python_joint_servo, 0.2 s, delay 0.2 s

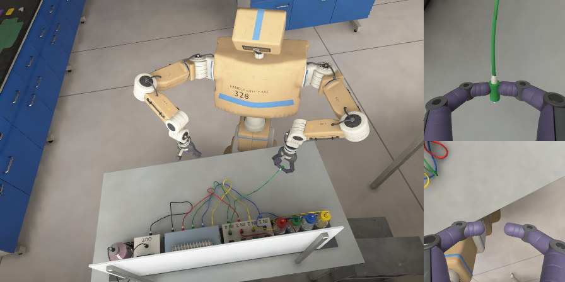R joints 112 40 -124 112 -66 16 -97, 331 -290 171, -14 4 -99, -24 -97 0, 23, tips 0 -20 130, 0 20 131. L joints 96 26 -119 129 -59 -27 -115, 314 166 109, 22 -14 -97, -53 -85 0, 6, tips 0 12 128, 0 -11 129. Torso joints 568. Base. Camera 966 56 1312, -53 -19 -83, -20 97 -9
right.servo_j([1.949, 0.696, -2.161, 1.954, -1.160, 0.276, -1.696])
right.gripper.move(0.023)
right.move_thumb(0.000, -0.020, 0.130)
right.move_index(0.000, 0.020, 0.131)
left.servo_j([1.669, 0.449, -2.082, 2.254, -1.033, -0.473, -2.000])
left.gripper.move(0.006)
left.move_thumb(0.000, 0.012, 0.128)
left.move_index(0.000, -0.011, 0.129)
torso.move(0.568)
base.move(0.000, 0.000, 0.000)

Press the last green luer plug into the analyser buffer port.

right.servo_j([1.950, 0.696, -2.161, 1.953, -1.162, 0.278, -1.697])
right.move_index(0.000, 0.020, 0.130)
left.servo_j([1.578, 0.659, -2.118, 2.390, -0.829, -1.074, -2.097])
left.gripper.move(0.000)
left.move_thumb(0.000, -0.006, 0.116)
left.move_index(0.000, 0.016, 0.109)
